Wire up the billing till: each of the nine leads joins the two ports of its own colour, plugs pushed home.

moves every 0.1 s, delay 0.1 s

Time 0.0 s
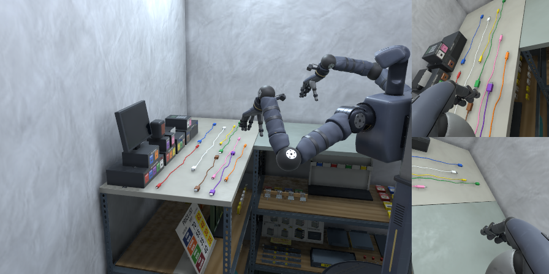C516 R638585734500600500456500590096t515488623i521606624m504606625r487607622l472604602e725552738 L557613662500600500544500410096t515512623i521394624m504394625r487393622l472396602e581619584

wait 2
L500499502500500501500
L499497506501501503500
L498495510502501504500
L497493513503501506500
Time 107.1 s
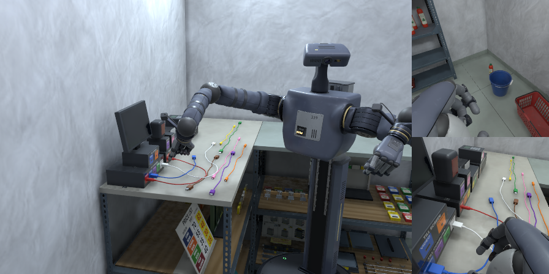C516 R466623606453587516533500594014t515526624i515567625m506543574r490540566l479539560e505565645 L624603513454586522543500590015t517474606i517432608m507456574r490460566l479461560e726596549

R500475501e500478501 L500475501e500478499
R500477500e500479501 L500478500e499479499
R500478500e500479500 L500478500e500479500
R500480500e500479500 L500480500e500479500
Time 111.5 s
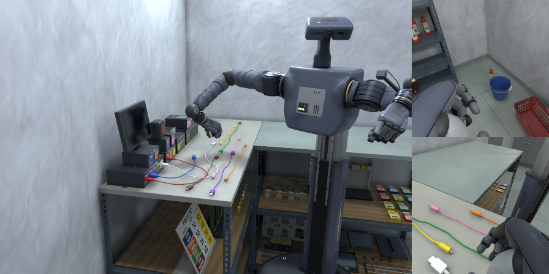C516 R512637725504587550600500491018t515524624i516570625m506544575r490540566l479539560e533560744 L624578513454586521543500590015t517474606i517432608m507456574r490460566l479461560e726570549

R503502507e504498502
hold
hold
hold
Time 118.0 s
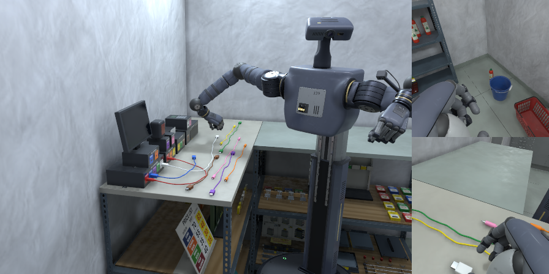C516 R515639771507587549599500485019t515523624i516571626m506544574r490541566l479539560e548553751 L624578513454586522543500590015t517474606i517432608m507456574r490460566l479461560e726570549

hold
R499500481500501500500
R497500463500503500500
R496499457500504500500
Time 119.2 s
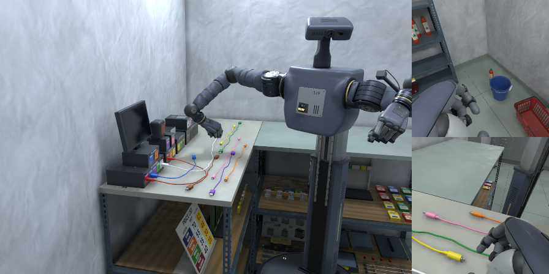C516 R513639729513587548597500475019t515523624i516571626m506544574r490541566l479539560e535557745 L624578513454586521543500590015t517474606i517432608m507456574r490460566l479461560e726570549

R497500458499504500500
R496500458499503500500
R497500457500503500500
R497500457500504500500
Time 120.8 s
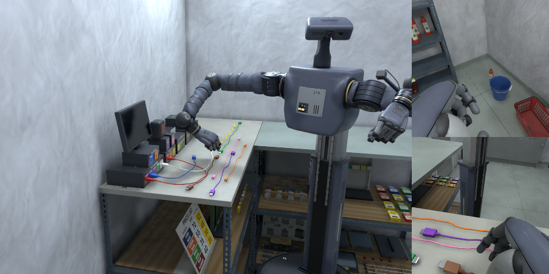C516 R509638675520587546592500460019t515523624i516571626m506544574r490541566l479539560e510563720 L624578513454586521543500590015t517474606i517432608m507456574r490460566l479461560e726570549

R509521520500496501500
R509524522499496501500
R507524518
R504520511500499500500
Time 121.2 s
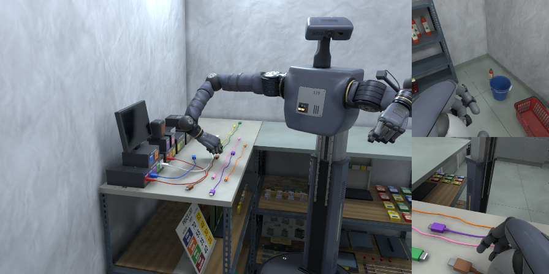C516 R512647683517587546593500464019t515523624i516571626m506544574r490541566l479539560e511564722 L624578513454586522543500590015t517474606i517432608m507456574r490460566l479461560e726570549

R501515504
R500508501
hold
hold
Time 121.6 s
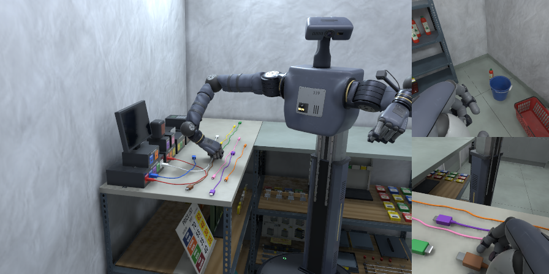C516 R513652685517587547594500465019t516523624i516571626m506544574r490541566l479539560e511565721 L624578513454586522543500590015t517474606i517432608m507456574r490460566l479461560e726570549

hold
Rt499504500i499495500
Rt499505500i499494500
Ri500493500
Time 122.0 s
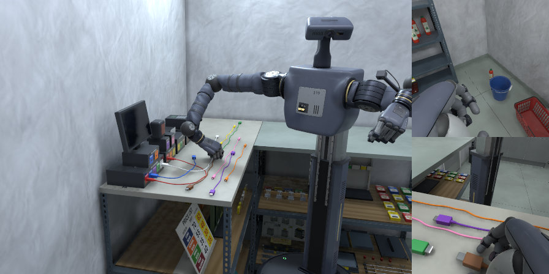C516 R513652685517587546594500465019t515523624i515570626m506544574r490541566l479539560e511565721 L624578513454586522543500590015t517474606i517432608m507456574r490460566l479461560e726570549

Rt500504500i500492499
Rt500504500i501492499
R500501500t500504500i501493500
Rt500504500i501495500
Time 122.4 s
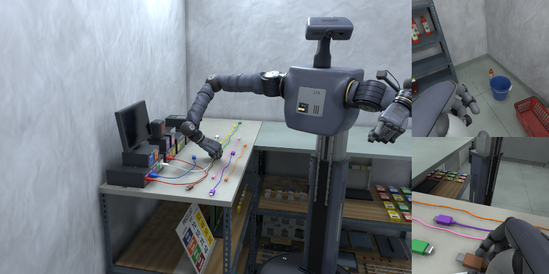C516 R513652685517587546594500465010t515528624i515562625m506544574r490541566l479539560e511565721 L624578513454586522543500590015t517474606i517432608m507456574r490460566l479461560e726570549

Rt500503499i500497499
Rt500510498i501491497m500500498r500500499l500500499
Rt501516496i502486495m500500497r500500497l500500497
R500500501t501518495i503484495l501500497
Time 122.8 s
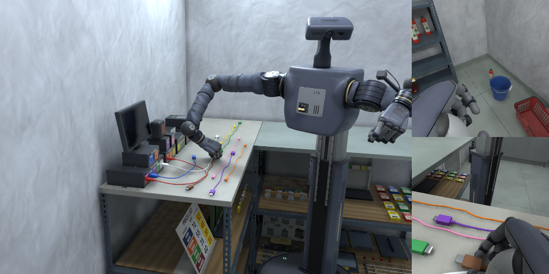C516 R513652685517587546594501465008t516529625i516559626m506544574r490541566l479539560e511565721 L624578513454586522543500590015t517474606i517432608m507456574r490460566l479461560e726570549

R501494501m500500497r500500497
R502486503500498499500m500500497r500500497l501501497
R504473510500491500500t501512497i501489496m500500497
R506465518500485500500t501508498i500492497m500500497r500500497
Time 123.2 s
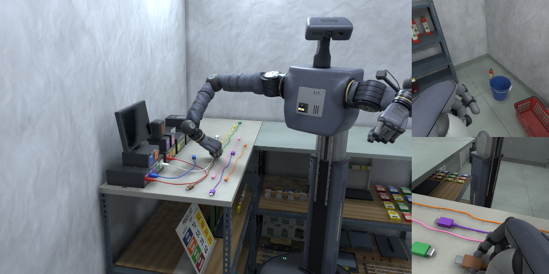C516 R513648686516587547595500468006t515530625i517559626m506544570r490540562l479540556e513563725 L624578513454586522543500590015t517474606i517432608m507456574r490460566l479461560e726570549

R510470527500483500500t500509498m500500497r500500497l500500498
R512480534500482499500t501511498i501490497m500500497l500500498
R512490538500483499500t501512497i502488496m500500497r500501498
R512496540500484499500t501514496i502487495m500500497r499501498l500501498
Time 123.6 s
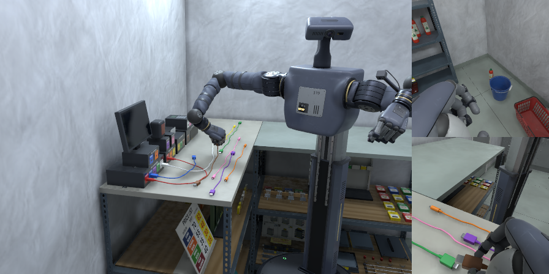C516 R517637697504587549600500491007t515530625i516559626m506544567r491540559l479540553e521561733 L624578513454586522543500590015t517474606i517432608m507456574r490460566l479461560e726570549

R513498541501483500500t501512497i502488496
R514499541501483500500t501513496i502487495m500501498r499501498e531494523
R514499541500484499500t501512496i502488496l500501499e532490521 Le501498501
R514498541500484499500t501513496i502487496r500501499e530478517
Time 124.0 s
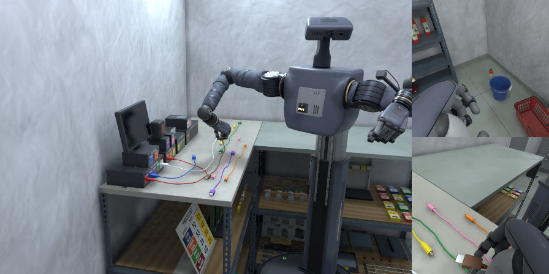C516 R522636715492587548599500517006t515530625i516559626m506544564r490541557l479541551e533558744 L624579513455586522543500590015t517474606i517432608m507456574r490460566l479461560e726571549

R513498542500484500500t501515496i502485495r500502499e528471512
R513498542501484500500t501516495i502484494
R513498541501484500500t501514496i501485495
R512499540500483500500t502516495i502484494
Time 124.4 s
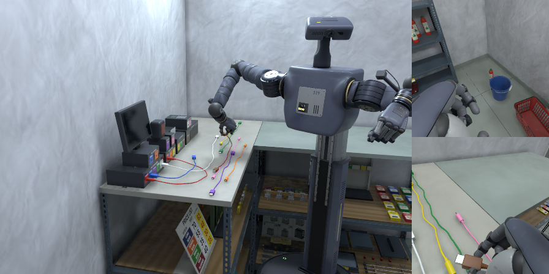C516 R528635736479587544590499543007t515531624i516559626m506545563r490543556l478542551e550544751 L624578513454586522543500590015t517474606i517432608m507456574r490460566l479461560e726570550

R506500536500482500500
R497502529500482500500e519484501
R485505518500482500500e507493500
R474508509500483500500e493500498
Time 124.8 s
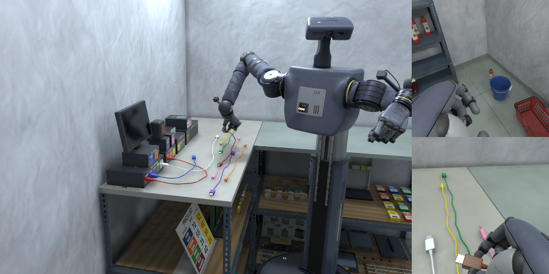C516 R528636750468587537575499566007t515531624i516559626m506545563r490543556l478542551e559537752 L624578513454586522543500590015t517474606i517432608m507456574r490460566l479461560e726570550

R468510501501484499500e483505497
R465511496501485500500t501511497i502488496e481509497
R464510493500485500500t500510498i501490497e483510497
R465510493500485500500t501509498i501491497r500500501
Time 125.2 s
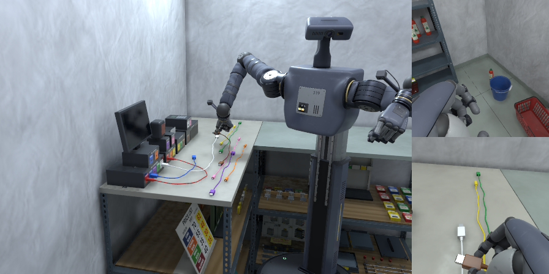C516 R513640750461587528556498583007t515530625i516559626m506545563r490543556l478542551e551540750 L624578513454586522543500590015t517474606i517432608m507456574r490460566l479461560e726570550

R465510494500485500500t501508498i501492498m500499501r500499501l500500501
R465510494500486500500
R465509495500488500500t501510497i502490497
R467507498500491500500t500508498i501491497
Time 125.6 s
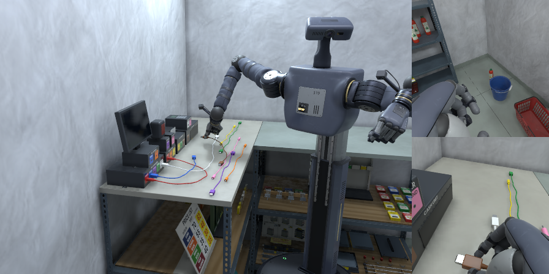C516 R497645747456588519536498593007t515530625i516560626m506544564r490542557l478542551e543544748 L624578513454586522543500590015t517474606i517432608m507456574r490460566l479461560e726570550

R473505502500495500500m500500501
R479502504r500500501
R489500503l501499501
R497500501
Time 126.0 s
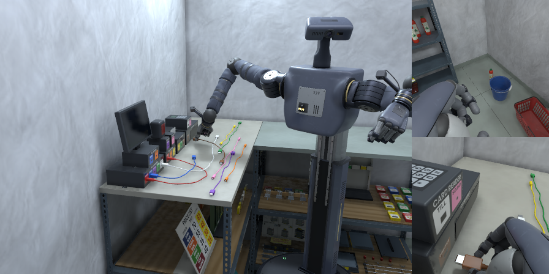C516 R487647747455588516530498595007t514530625i516559626m506544564r490542557l478542552e540546746 L624578513454586522543500590015t517474606i517432608m507456574r490460566l479461560e726570550

Rm500500501
hold
hold
R499499502500501500500
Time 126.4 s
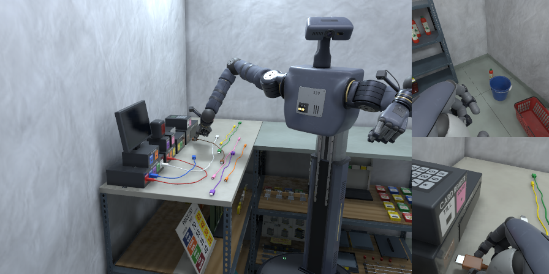C516 R486647747455588516530498595007t514530625i516559626m507544565r490542558l478541552e540546746 L624578513454586522543500590015t517474606i517432608m507456574r490460566l479461560e726570550

R497499503501502500500
R496499503501502501500
R497500501
R498500500
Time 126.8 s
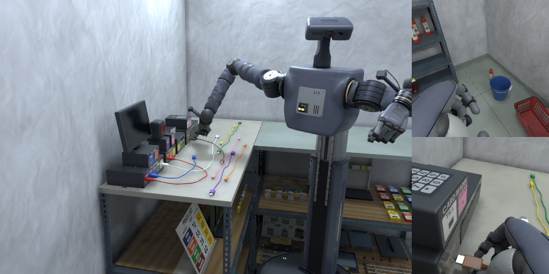C516 R485646748455587518533497595007t514530625i516559626m507544565r490542558l478541552e539546746 L624578513454586522543500590015t517474606i517432608m507456574r490460566l479461560e726570550

hold
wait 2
R499500501500500499500
R498500501499501499500
R496500501
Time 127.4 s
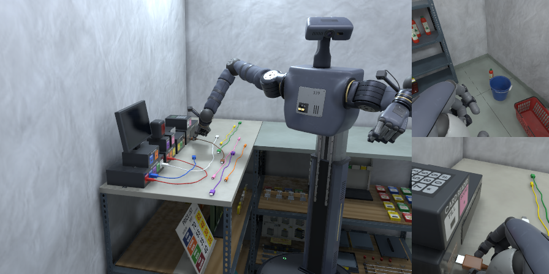C516 R484646749455587518533497595007t514530625i516559626m507544565r490542558l478541552e539547746 L624578513454586522543500590015t517474606i517432608m507456574r490460566l479461560e726570550

R495500501500500500500
R495500501
R496500502
R497500502t502509498
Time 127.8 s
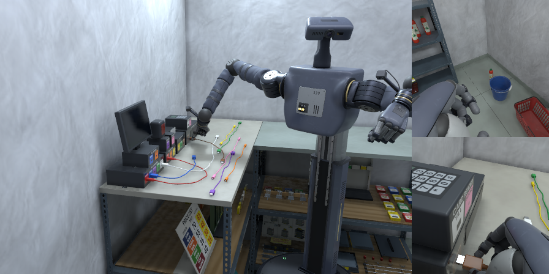C516 R482646749455588518533498594007t514530625i516559626m507544565r490542558l478541552e538547746 L624578513454586522543500590015t517474606i517432608m507456574r490460566l479461560e726570550

Rt503511498i502489497m500500499
Rt504512497i502488496m500501498r500500499l500501499
Rt504513496i502486495
Rt504514496i502485495r500501498
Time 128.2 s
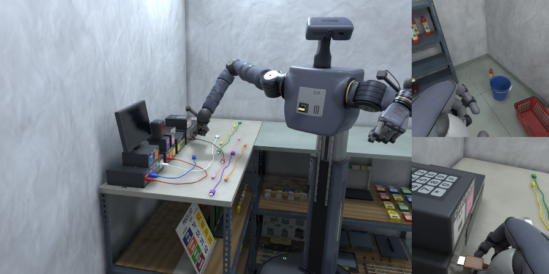C516 R482646749456588518533498594006t513531624i516560626m507545564r490542557l478541552e538547746 L624578513454586522543500590015t517474606i517432608m507456574r490460566l479461560e726570550

R497500500t504519494i503481492r500501499
R495500499t506529489i506471487
R492501498t507534486i507467483
R489502498t508534485
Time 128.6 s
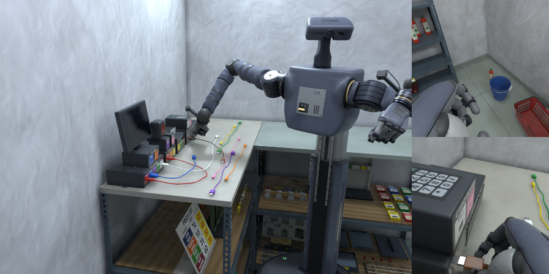C516 R482646749456588518533498594005t512532624i516559626m507545563r490543556l478542551e537547745 L624578513454586522543500590015t517474606i517432608m507456574r490460566l479461560e726570550

R488502499i507466482
R488502499
R487503499
R486504498
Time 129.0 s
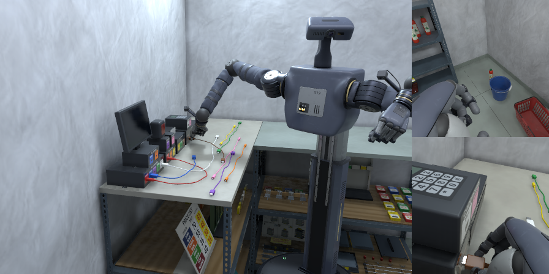C516 R480646749456588518534497594004t511533624i515560626m507545563r490543556l478542551e536548745 L624578513454586522543500590015t517474606i517432608m507456574r490460566l479461560e726570549

R486504498t510530487m500500499
R487503498t509530487
R489502497e499505500
R492501498
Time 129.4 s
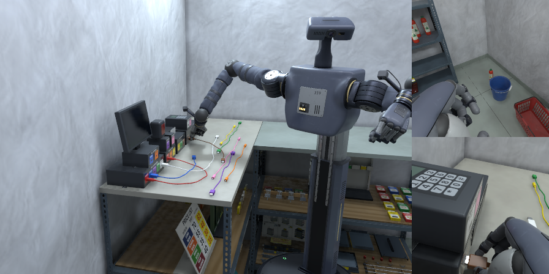C516 R479647749456588519534497594003t508535623i515562626m507545563r490543556l478542551e536549745 L625578513454586522543500590015t517474606i517432608m507456574r490460566l479461560e726570549

R495501499
R496501500
R495501499
hold
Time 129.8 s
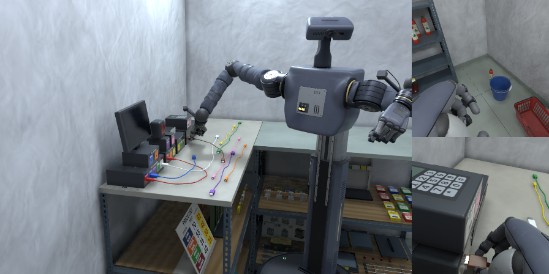C516 R479646749456588518534498594003t508535623i515562626m507545562r490543556l478542551e537549745 L624578513454586521543500591015t517474606i517432608m507456574r490460566l479461560e726570550

hold
R495501498t505516495i503481493
R497502498t500501500i500500501
R502502498499499501500t500498500i500501500
R509503498499499502500t500497500i500502500
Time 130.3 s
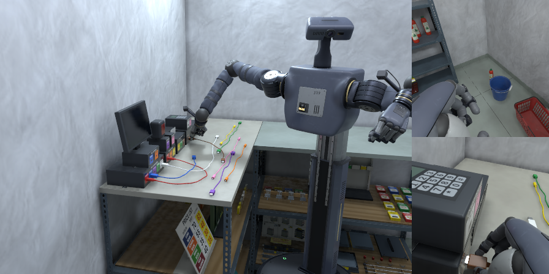C516 R479646749456588518534498594004t508535623i515563627m507545562r490543556l478542551e537549745 L624578513454586521543500591015t517474606i517432608m507456574r490460566l479461560e726570550

R516504497499500502500t500496500i500502499
R518503497499500502500t502494500i500505499m500500502r500499502l500499501
R512501499t504494501i500503499m500497504r500500504l500498504
Rt505496501i500501499m500500506r500498506l500499503
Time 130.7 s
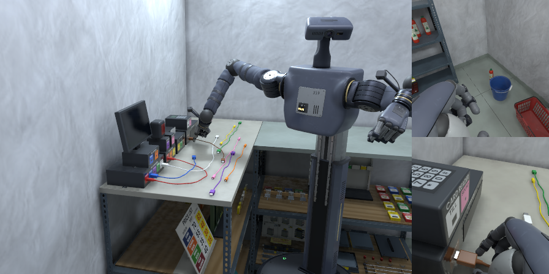C516 R484648747453587516533500594010t509531623i515566626m507545563r490543557l478542552e539547746 L624578513454586521542500591015t517474606i517432608m507456574r490460566l479461560e726570550

R500500500t504499501m500498508r500499503l501498504 L499500500
Rm500500507r500497504l501499504 L499500500
Rt502504500i500495500m499500506r500499504l501499505
Rt501505500r500499504
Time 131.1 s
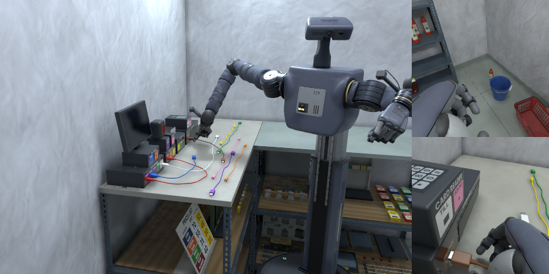C516 R486648748453587516533500594013t514527624i515568625m507543572r490540563l479539557e539547746 L623578513454586521543500590015t517474606i517432608m507456574r490460566l479461560e726570549

Ri500495500
Rt500503500i500494500
Rt500503500i500494500
Rt500503500i501494500
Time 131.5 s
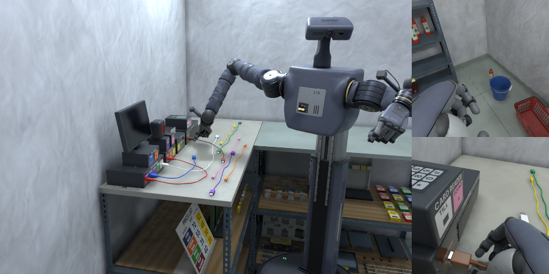C516 R486648748453587516533500594006t515532624i515562626m506544574r490540566l479539560e539547746 L624578513454586522543500590015t517474606i517432608m507456574r490460566l479461560e726570549

Rt500504500i501494500
Rt500504500i501494500
Rt500504500i501494499
Rt500504500i500496499
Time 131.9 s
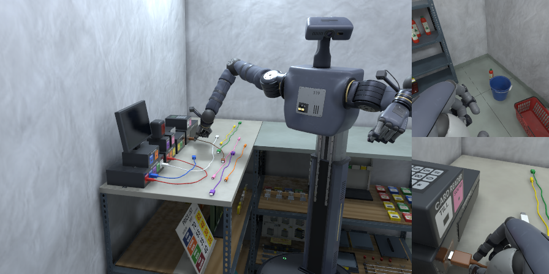C516 R486648748453587516533500594000t515536624i516555626m506544574r490540566l479539560e539547746 L624578513454586522543500590015t517474606i517432608m507456574r490460566l479461560e726570549

Rt501508498i502490497m500500499r500500499l500500499
Rt502516494i503482493m501500497r500500497l500500497
R499500500t503522491i505475489l501500497
R496499500t502522491i504475489m500500497r500500497
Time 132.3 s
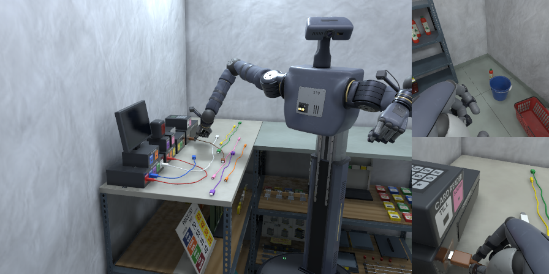C516 R486648748453587516533500594000t515537624i517553626m506544573r490540565l479539559e539547746 L624578513454586522543500590015t517474606i517432608m507456574r490460566l479461560e726570550

R493498500t503523491m500500497r500500497l501501497
R490498500t503524490i505474487m500500497
R488499501i505473487m500500497r500500497
R487500501m500500497r500500497l500500498
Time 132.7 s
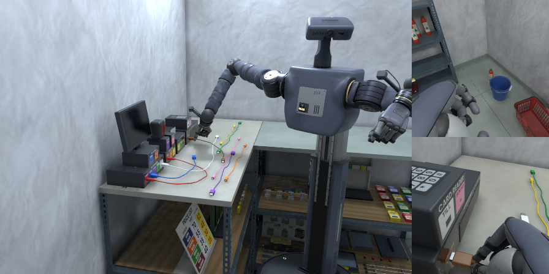C516 R485647748453587516533500594000t512538624i516553626m506544569r490540561l479540555e539547746 L624578513454586522543500590015t517474606i517432608m507456574r490460566l479461560e726570549

R485500501m500500497l500500498
R482500501
R483500501m500500497r500501498l500501498
R483499501
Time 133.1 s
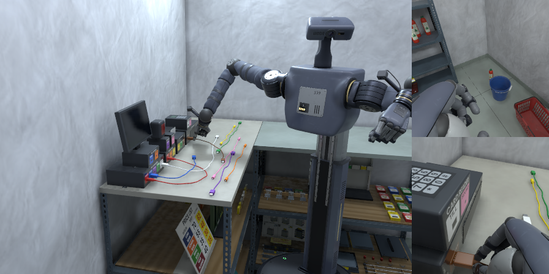C516 R483647748454587517534500594000t510539623i516554626m506544566r491540558l479540553e538547746 L624578513454586522543500590015t517474606i517432608m507456574r490460566l479461560e726570549

R484500501
R488500500m500501498r499501499l500501499
R492500500
R496500499
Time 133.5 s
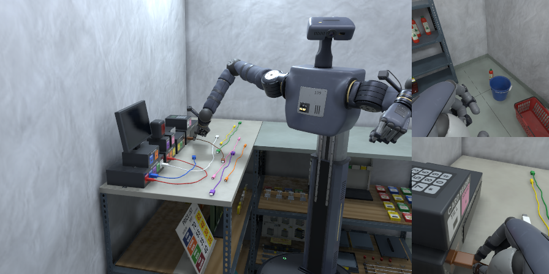C516 R483647748454587517534500594000t510539623i516554626m506544563r490541557l479541551e538547746 L625578513454586522543500590015t517474606i517432608m507456574r490460566l479461560e726570549

R498500498r500502499
R498500498
Re503502502
hold
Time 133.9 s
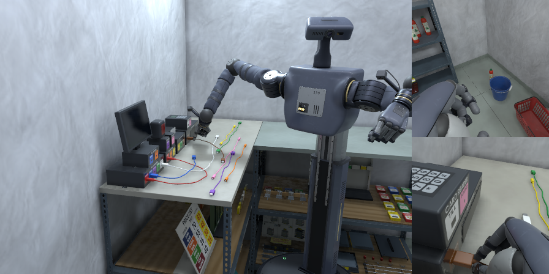C516 R484647748453587517534500594000t512539623i516554626m506545562r490543556l478542551e539547746 L624578513454586521543500591015t517474606i517432608m507456574r490460566l479461560e726570550

hold
R498500497i505472487
R499499497t505514495i503481492m500500503r500499502l500499501
R502498497t503499499i500498498m500499506r500498506l501498506
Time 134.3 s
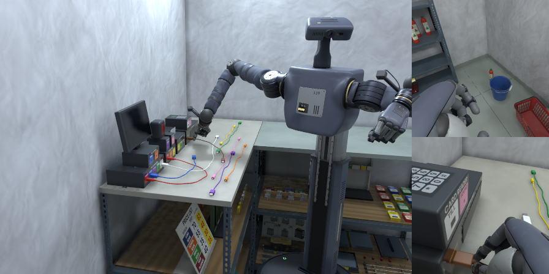C516 R484647748453587517534500594000t512539623i516554626m506545562r490543556l478542551e539547746 L624578513454586521543500591015t517474606i517432608m507456574r490460566l479461560e726570549

R505495496t503489501i498511499m500497509r500498509l501498505
R510488496t501487501i497512499m500499509l500499504
R517482495t500488501i497513498l500500502
R528483494t500495500i499506499m500500502r500500502l500500502
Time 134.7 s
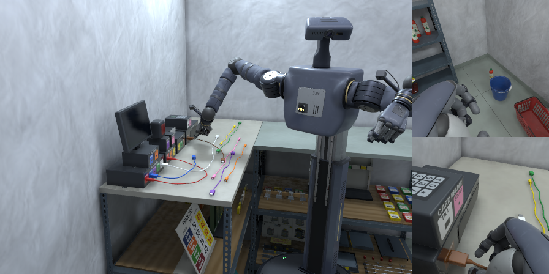C516 R488642746453587516533500594012t515528624i516566625m506543573r490541564l478539557e544544748 L624578513454586521543500591015t517474606i517432608m507456574r490460566l479461560e726570549

R535484493t500499500i499501500m500501501
R525472495i500499501l500500502e528483507
R510462497e532483507
R503474499
